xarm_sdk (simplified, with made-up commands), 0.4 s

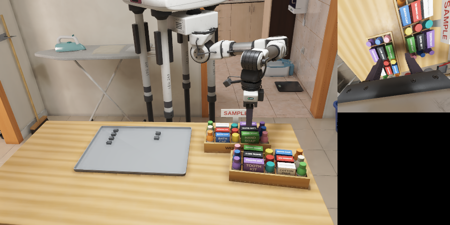R 725 -163 206, 2 -1 -100, -70 71 -2, 60. Base. Camera 1364 -864 759, -76 43 -49, 53 85 -7
arm.set_servo_cartesian([725.2, -162.9, 206.4, -179.0, 0.6, -135.5])
arm.set_gripper_position(467)
base.move(0.0, 0.0, 0.0)

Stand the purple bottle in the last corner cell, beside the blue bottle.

arm.set_servo_cartesian([722.1, -156.6, 208.5, -179.4, 0.4, -135.5])
base.move(-0.1, -0.1, 0.0)
